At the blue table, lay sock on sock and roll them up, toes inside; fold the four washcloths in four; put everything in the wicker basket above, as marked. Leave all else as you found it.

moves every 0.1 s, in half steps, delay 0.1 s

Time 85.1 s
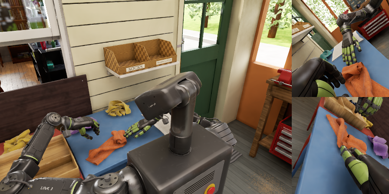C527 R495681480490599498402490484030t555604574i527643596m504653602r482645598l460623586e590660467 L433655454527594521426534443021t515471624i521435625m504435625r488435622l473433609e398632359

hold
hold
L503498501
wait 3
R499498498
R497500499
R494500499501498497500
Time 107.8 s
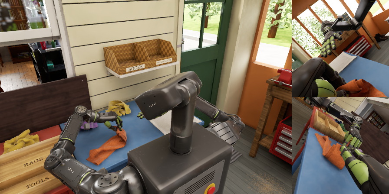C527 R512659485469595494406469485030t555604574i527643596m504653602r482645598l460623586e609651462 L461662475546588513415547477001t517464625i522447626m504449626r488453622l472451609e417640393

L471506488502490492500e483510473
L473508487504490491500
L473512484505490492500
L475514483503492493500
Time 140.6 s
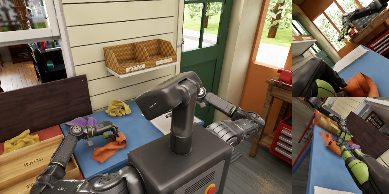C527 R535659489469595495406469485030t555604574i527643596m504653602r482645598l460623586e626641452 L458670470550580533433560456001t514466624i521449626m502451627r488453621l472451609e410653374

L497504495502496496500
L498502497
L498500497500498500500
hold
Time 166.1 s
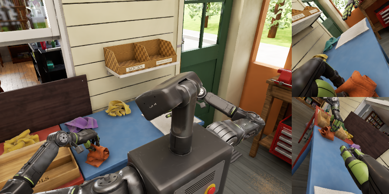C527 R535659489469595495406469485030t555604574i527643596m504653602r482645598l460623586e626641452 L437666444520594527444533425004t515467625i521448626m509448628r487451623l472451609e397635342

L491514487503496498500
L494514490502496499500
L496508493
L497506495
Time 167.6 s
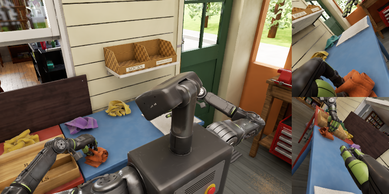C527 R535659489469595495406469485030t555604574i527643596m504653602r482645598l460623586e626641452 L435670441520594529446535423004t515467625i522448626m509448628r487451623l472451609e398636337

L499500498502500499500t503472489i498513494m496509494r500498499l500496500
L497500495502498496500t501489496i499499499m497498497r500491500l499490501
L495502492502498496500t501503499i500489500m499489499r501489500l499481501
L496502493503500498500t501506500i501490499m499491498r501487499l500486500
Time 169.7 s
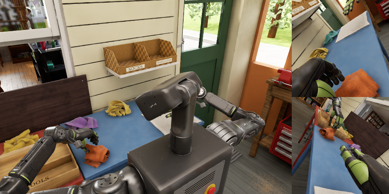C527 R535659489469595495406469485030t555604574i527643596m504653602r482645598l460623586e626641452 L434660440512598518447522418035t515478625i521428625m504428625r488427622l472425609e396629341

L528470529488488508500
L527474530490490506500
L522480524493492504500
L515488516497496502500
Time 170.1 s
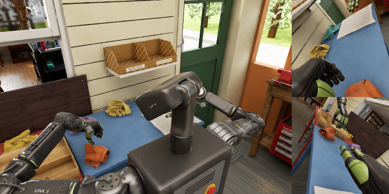C527 R535659490469595495406469485030t555604574i527643596m504653602r482645598l460623586e626641452 L439654447505599509453510412036t515478625i521428625m504427625r488427622l472425609e396624355

L506494506498498501500
hold
hold
L501498497
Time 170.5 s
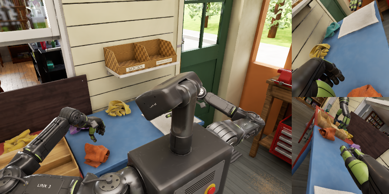C527 R535659490469595495406469485030t555604574i527643596m504653602r482645598l460623586e626641452 L441653448504600508455509411036t515478625i521428625m504427625r488427622l472425609e397624357

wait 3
Rt507496503i499497504m500499501
Rt522474517i498489512m500490509r501496504l501499501
Rt517444535i496475521m500475518r503486513l503496505
Rt487419545i496468522m500462520r504476518l507490511
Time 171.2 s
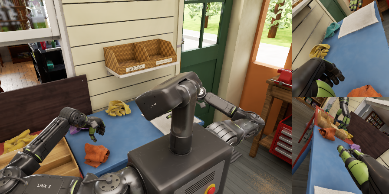C527 R535659490469595495406469485034t566596579i526639602m504650605r482644599l460622586e626641452 L441653448504600508455509411036t515478625i521428625m504427625r488427622l472425609e397624356

Rt442412532m499469512r504470517l509485514
Rt445439514i498487507m499480505l507490509
Rt469469500m500491501r501487505l504495504
Rt487489497l502496503
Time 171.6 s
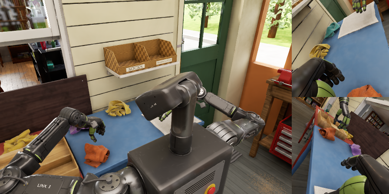C527 R535659490469595495406469485096t523494625i521607624m504609625r487610620l470608600e626641452 L441653448504600508455509411036t515478625i521428625m504427625r488427622l472425609e397624356

Rr500498501
B500497500
B500490500
B499480500
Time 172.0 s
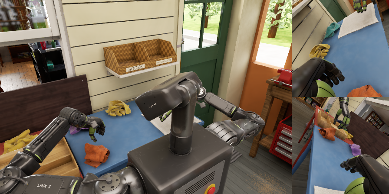C527 R535659490469595495406469485096t515488623i521605625m504607625r487607622l471605602e627641453 L441653448504600508455509411036t515478625i521428625m504427625r488427622l472425609e398624357

B499472500
B499464500
B499457500
B498451500
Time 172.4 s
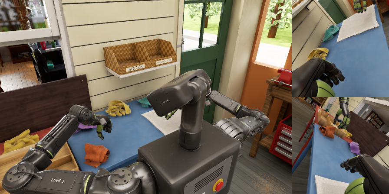C527 R544659495469595495406469485096t515488623i521605625m504607625r487607622l472605602e636641458 L451653454504600508455509411036t515478625i521428625m504427625r488427622l472425609e407624363

B498446500
B498442501
B498439501
B498436500
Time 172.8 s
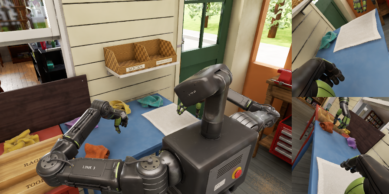C527 R567659509469595495406469485096t515488623i521605625m504607625r487607622l472605602e662641474 L473653468504600508455509411036t515478625i521428625m504427625r488427622l472425609e433624378

B498436500
B498436500
B497438500
B498441500
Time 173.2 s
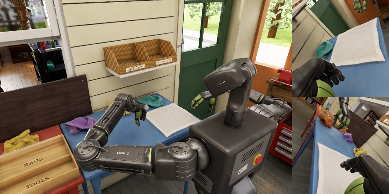C527 R589659522469595495406469485096t515488623i521605625m504607625r487607622l472605602e680641485 L495653481504600508455509411036t515478625i521428625m504427625r488427622l472425609e451624389

B498445500
B498449500
B498455500
B499462501
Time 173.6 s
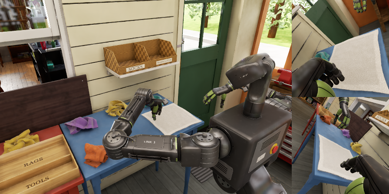C527 R612659536469595495406469485096t515488623i521605625m504607625r487607622l472605602e705641500 L518653494504600508455509411036t515478625i521428625m504427625r488427622l472425609e476624404

B499470501
B500478500
B500486500
hold
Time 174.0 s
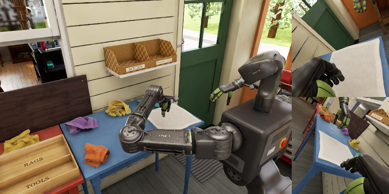C527 R622659542469595495406469485096t515488623i521605625m504607625r487607622l472605602e713641505 L528653500503600508455509411036t515478625i521428625m504427625r488427622l472425609e484624408

hold
hold
R494498499500502500500t500511502i500488501m500487501r500488500l501491505 L497498499500498500500t500501500i500499500m500499500r500499500l500499500 B500499500
R489498502499506498500 L499498506500496500500
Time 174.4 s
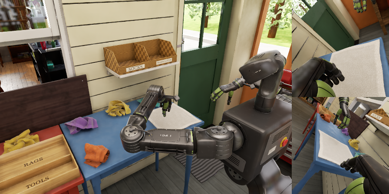C527 R622659542469595495406469485096t515488623i521605625m504607625r487607622l472605602e714641505 L529653501504600508455509411036t515478625i521428625m504427625r488427622l472425609e485624409

R481498503499510498500t500514501i500488500m500488500r500489500l501491504 L495498510498492501500
R469498503501512497500t500510499i500491499m500489499r500488500l500491503 L488498510498488501500
R457498504500516496500t500509500i500489500m500489500r500488500l500492502 L481500512500484500500
R449496506498520494500t500510500i500488500m500488500r500488500l500484501 L477500517499482498500
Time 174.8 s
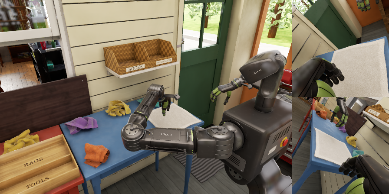C527 R619659544470595496405470491070t515504625i521589625m504590625r487591622l473592608e712641508 L528653503503600507460508409037t515479625i521427625m504426625r487426622l472425609e486623410

R440496507499524491500t500511500i500488500m500488500r500488500 L475502523497478499500
R434496511499526491500t500509500i500495500m500495500r500495500l500495500 L472504527496476500500
R430496514500528493500t500507500i500496500m500495500r500495500l500498500 L472504527498474501500
R430496514500530493500t500505499i500495499m500497499 L471504528498472501500
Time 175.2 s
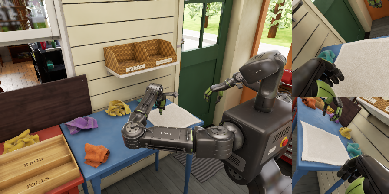C527 R606659546476597500403476508045t515516625i521575625m504576625r487577622l473578609e703645515 L522654508502600505475506403037t515479625i521427625m504426625r487426622l472425609e487623414

R430496514499530491500t500503500i500499500m500498500 L471506528497472499500
R430496516499530491500t500508499i500496500m500497500 L473508529497474499500
R432498520500532493500t499500500i500502500m500500501 L473508529497474502500
R435498520500532493500t500498500 L473508529497474502500
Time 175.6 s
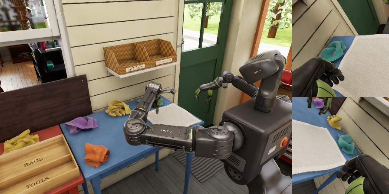C527 R589659551483598504407483533033t515524624i521571625m504572625r487574622l472576609e682650525 L515656516501600503498503400037t515479625i521427625m504426625r487426622l472425609e488622420

R435496520499530491500m500501500 L474508531498474501500
R434496523499530491500 L474510531498472501500e512492533
R433498526500528493500 L473510532498472501500
R433500526498528494500 L474510533498474501500
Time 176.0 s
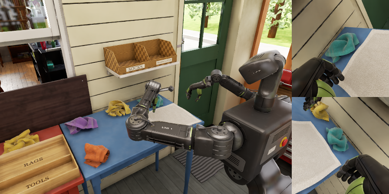C527 R575659556490599505417489554038t515520624i521574625m504573625r487574622l472576609e663649530 L509659523500600501519501402037t515479625i521427625m504426625r487426622l472425609e491621427

R429504531497528495500 L473512536500476500500
R424512534497526495500 L473516539500476500500
R427518535497526495500 L472520537500476500500
R433520536497526495500 L473522536501476502500
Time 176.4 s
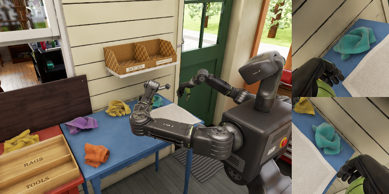C527 R561660562495600504427494568038t515520624i521574625m504573625r487574622l472576609e648647530 L503661530500600500535500406037t515479625i521427625m504426625r487426622l472425609e494622433

R445524533497526495500 L479524530501476502500
R458528527498524497500 L484526527500478500500
R475532521497518499500 L489530519500484500500
R490534514500510500500 L493534512501492502500
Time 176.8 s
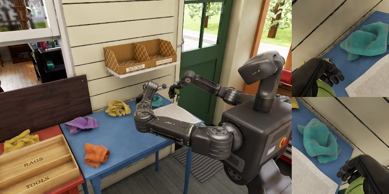C527 R548666569500600501442499581038t515520624i521574625m504573625r487574622l472576609e632644528 L498667538501600500551499414037t515479625i521427625m504426625r487426622l472425609e498624440

R497536507500504500500 L496534505
R499534503 L499532503e505512504
R498524501 L501524502
R500516500 L500516500
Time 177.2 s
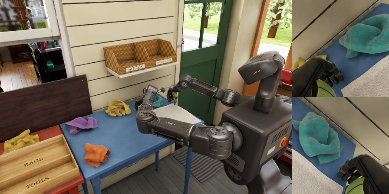C527 R546675571500600500446500584038t515520624i521574625m504573625r487574622l472576609e629646526 L496676540500600500554500416037t515479625i521427625m504426625r487426622l472425609e500627442

L502508499
R503500498
hold
hold
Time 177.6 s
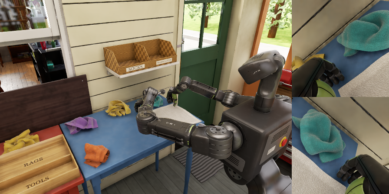C527 R546676572500600500446500584038t515520624i521574625m504573625r487574622l472576609e629647526 L496678540500600500554500416037t515479625i521427625m504426625r487426622l472425609e500628442

hold
hold
L501496497
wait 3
R502500499 L501500497
R502502499 L501502497
R502504499 L502504499
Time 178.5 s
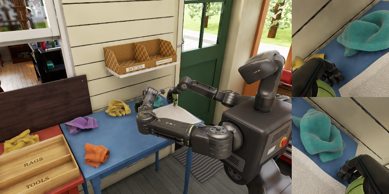C527 R546677572500600500446500584038t515520624i521574625m504573625r487574622l472576609e630647526 L496678540500600500554500416037t515479625i521427625m504426625r487426622l472425609e500628442

R502504499 L502504499
R501504497 L502504499
R501504497 L502504499
R502504499 L502504499
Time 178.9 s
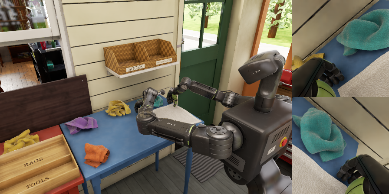C527 R546678571500600500446500584038t515521624i521574625m504573625r487574622l472576609e630648525 L496678540500600500554500416038t515479625i521427625m504426625r487426622l472425609e500629442

R502504499 Lt500501500
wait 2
Rt500504500i500496500m500495500r500495500l500495500 Lt500495500i500505500m500505500r500505500l500504500
hold
Rt500505500i500496500m500495500r500494500l500495500 Li500505500m500505500r500505500l500504500
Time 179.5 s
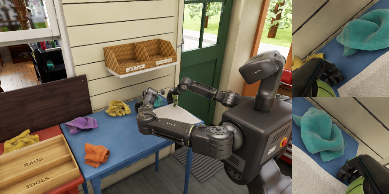C527 R546678571500600500446500584035t515521624i521571625m504571625r487571622l472573609e629648525 L496679540500600500554500416034t515479625i521430625m504429625r487429622l472427609e500629443

R500504500i500496500m500495500r500494500l500495500 Lt501494500i500505500m500505500r500505500l500505500
Rt500505500i500496500m500495500r500494500l500495500 Li500505500m500505500r500505500l500505500
R501506502i500496500m500495500r500494500l500495500 Lt500494500i500505500m500505500r500505500l500505500
Rt501500500i500496500m500494500r500494500l500495500 Lt500494500i500505500m500505500r500505500l500506500
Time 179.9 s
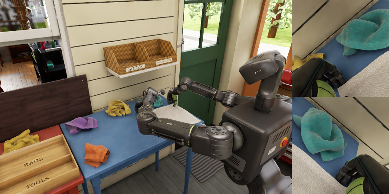C527 R546678571500600500445500584028t514523624i521567625m504565626r487565622l472568609e629648525 L496678540500600500554500416025t515475625i521435625m504435625r488435622l472432609e500629443

Ri500496501m500494500r500494500l500495500 Lt500493500i500505500m500505500r500505500l500506500
R502506499i500496501m500494500r500494500l500495500 Lt500493499i500505500m500505500r500505500l500506500
R502506499i500495500m500494500r500494500l500495500 L499506498t501492499i500505500m500505500r500505500l501506500
Ri500493499m500494499r500494500l500495500 Lt501493499i500506500m500506500r500506500l501506500
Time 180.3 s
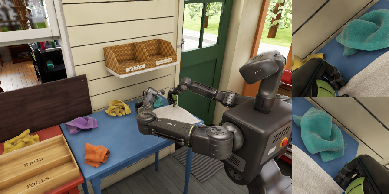C527 R546678571500600500445500584021t514523624i521562626m504558626r487556622l472561609e629648525 L497678540500600500554500416013t514469625i521442626m504442626r487442622l472440610e500629443

Ri500493499m500494499r500494500l500495500 Lt500494500i500506500m500506500r500506500l500506500
Ri500494500m500494500r500494499l501495500 Lt500494500i500506500m500506500r500506500l500506500
Ri500495500m500495500l501495500 Lt500493500i500506499m500506500r500506500l500506500
Ri500495500m500495500l500495500 Lt500495499i500503499m500501499r500505500
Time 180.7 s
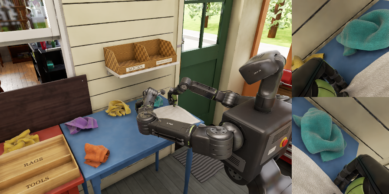C527 R546678571500600500445500584015t515523624i521555625m504551626r487549622l472555609e629648525 L497678540500600500554500416003t515466625i521448626m504448626r487448622l472447610e500629443

Ri500494499r500499500l500496500 L501506497t502482494i499510496m501505497
R502508499t500505500i500497499m500498499l500497500 Lt503471488i498515494m501508496
Rt501517497i500493497m500495497 Lt504463483i497518492m501510496
Rt503529492i499488495m500493496
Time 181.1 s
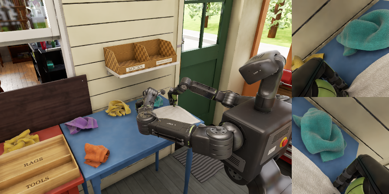C527 R546678572500600500445500584010t514523624i521549625m504548626r487547621l472550609e629648525 L497678540500600500554500416000t515465625i522451625m504451625r487453622l472451610e500629442

R503506501t504535487i499487493m501491495
Rt504534487
Ri498486493 Li496517492
hold
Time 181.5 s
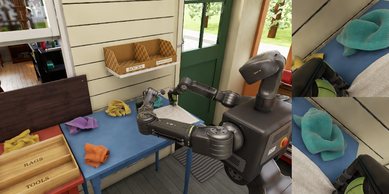C527 R546678571500600500445500584000t514531624i520547624m503545624r487547621l472549609e629648525 L497678540500600500554500416000t515464625i523451625m505452625r487453622l472451610e500629442

Rt504532487i499483492
Rt504533486i498484492
R503508501
hold
R503506501m502494497
hold
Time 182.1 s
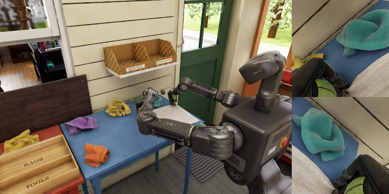C527 R546678571500600500445500584000t515531624i521546624m503544624r487547621l472549609e629648525 L497678540500600500554500416000t515464625i522451625m505452625r487453622l472451610e500629442

hold
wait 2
Rm500494496
hold
hold
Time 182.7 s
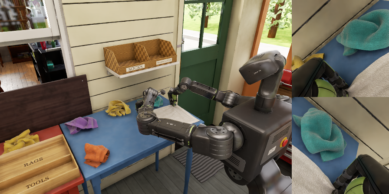C527 R546678571500600500445500584000t515531624i521546624m506544624r487547621l472549609e629648525 L497678540500600500554500416000t515464625i522451625m505452625r487453622l472451610e500629442

R502502499 L501500497
R503498498503500501500 L501496497501500502500
R504490495504500502500 L502488496504498502500
R506480491504500502500 L505476492504498502500
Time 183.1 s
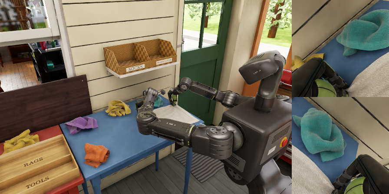C527 R546678571500600501445500584000t515531624i521546624m507544624r487547621l472549609e630648525 L497678540500600500554500416000t515463625i522451625m505452626r487453622l472451610e500629442

R508468490505502504500 L510466489504500502500
R510462486506502506500 L510462486505500504500
R513460482508500505500 L511460481508500505500
R514460477507500503500 L515458479508500505500
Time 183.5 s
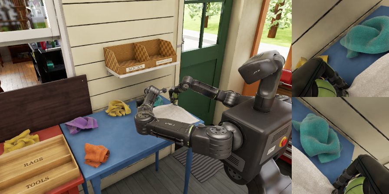C527 R548671569497600505446494584000t515532624i521546624m507544624r487547621l472549609e633648527 L498671537497600504555505416000t515463625i522451625m505451626r487453622l472451610e497626438

R518458472507500503500 L518456472508500505500
R520456468506500506500 L522456467508500505500
R524460463506500506500 L524462463506500506500e483480470
R525468461508500505500 L525466461506500506500e486482474
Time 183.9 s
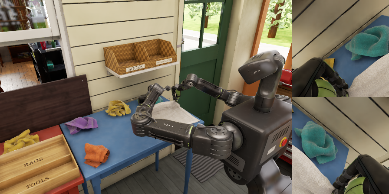C527 R551663564494599510447489584000t515532624i521547624m507544624r487547621l472549609e636648528 L501663532494599510554512417000t515463625i522451625m505451626r487453622l472451610e494624434

R525478458507498503500 L526476459507500503500
R527488457507498503500 L526488459507500503500
R527492457508500505500e528510499 L528494458508500505500
R529498456506500506500e529510498 L529498456506500506500
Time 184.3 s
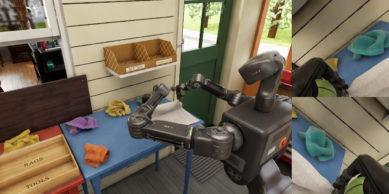C527 R557658555490598516447481582000t515532624i521547624m507544624r487547621l472549609e644651528 L507658523490598516554519418000t515463625i522451625m505451626r487453622l472451610e490622425

R530500455505500504500 L530498455506500506500
R531502452507500503500 L531500452507500503500
R529500453507500503500 L529500453507500503500
R527500457508500505500 L527500457506500506500
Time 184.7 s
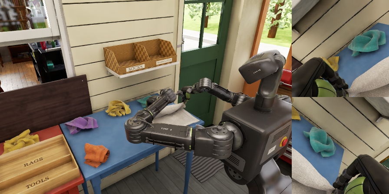C527 R562658546487597521448475582000t515532624i521547624m507545624r487547621l472549609e648653527 L513658514487597521553524419000t515463625i522451625m505451626r487453622l472451610e488623420

R526506459508500505500 L526506459506500506500
R526512459505500504500 L526514459507500503500
R525520461505500504500 L526520462507500503500
R521526463507500503500 L522526464505500504500
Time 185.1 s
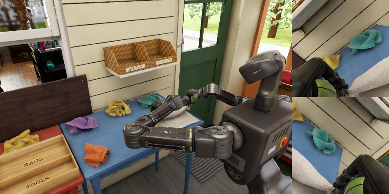C527 R568659537483595526449469580000t515532624i521547624m507545624r487547621l472549609e653657526 L518660505484595526552531420000t515463625i522451625m505451626r487453622l472451610e487626416

R520528468 L520528468505500504500e500516488
R518528472504500502500 L518528472505500504500e498510489
R514524477504500502500 L515524479e500516493
R510520482504500502500 L511520484501500502500e502518496
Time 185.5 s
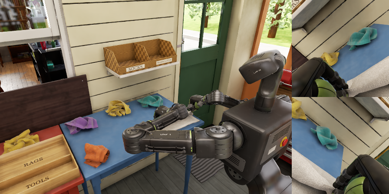C527 R572666530481594530450465579000t515532624i521547625m507545624r487547621l472549609e657662523 L522666498481593530551536422000t515463625i522451625m505451626r487453622l472451610e487629413

R507512488 L507514488501500502500e501508497
R507508493 L505508492501500502500
R505502497 L504502495
hold
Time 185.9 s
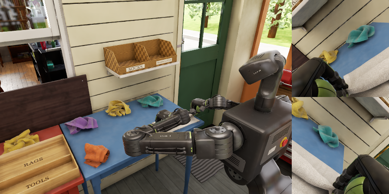C527 R573669528480593531450463578000t515532624i521547625m507545624r487547621l472549609e660665521 L524669496480593531551537422000t515463625i522451625m505451626r487453622l472451610e487632412

hold
hold
R502502496501500502500 L504502495503500501500
R505504492504498502500 L506504491504500502500
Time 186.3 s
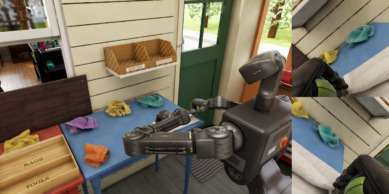C527 R573669528480593532450463578000t515532624i521547625m507545624r487547621l472549609e660665521 L524670496480593531551537422000t515463625i522451625m505451626r487453622l472451610e487632412

R507508488505498504500 L509508487505500504500
R508512486506500506500 L511512484506500506500
R509514485508500505500e515506493 L511514481508500505500
R511514484508500505500 L513514482508502505500
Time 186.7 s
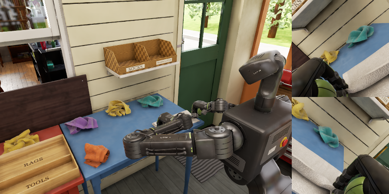C527 R574672525477591535451458576000t515532624i521547625m507545624r487547621l472549609e662666520 L526672493477591535550542424000t515463625i522451625m505451626r487453622l472451610e487634411

R511512484505500504500 L513514482506502506500
R510512482504500502500 L513514482505500504500
R508510486504500502500 L510510486
R505506492 L508506490503500501500
